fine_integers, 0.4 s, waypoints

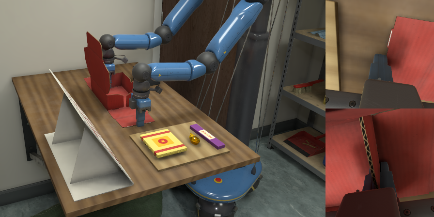R 636 -132 17, 0 0 -100, 2 -100 0, 6. L 626 277 12, 0 0 -100, 3 -100 0, 0. Base. Camera 1133 1492 738, -40 -80 -44, -90 42 5
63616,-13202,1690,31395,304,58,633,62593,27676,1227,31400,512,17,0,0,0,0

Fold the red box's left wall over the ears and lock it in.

63712,-13315,529,31416,319,-35,112,62816,27238,2725,29386,510,50,11,3,11,6
